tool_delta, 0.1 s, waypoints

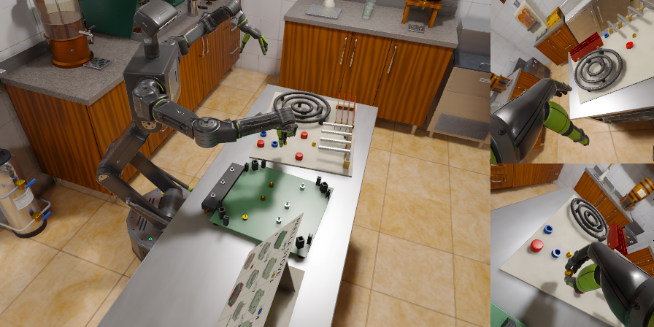R 183 963 1257, 0 100 0, 25 0 97, 9, tips 15 34 124, 24 58 125, 6 58 125, -10 42 56, -22 42 51. L 59 780 1737, 0 100 0, -100 0 5, 96, tips 15 12 123, 21 -106 124, 4 -106 125, -13 -107 122, -28 -104 102. Base. Camera 1948, 2 65 76, 100 -3 0

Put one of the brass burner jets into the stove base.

R501503500500500500491t501511497i499494498m500494498r500502499l500500500 L497500501500500500500 B500492500
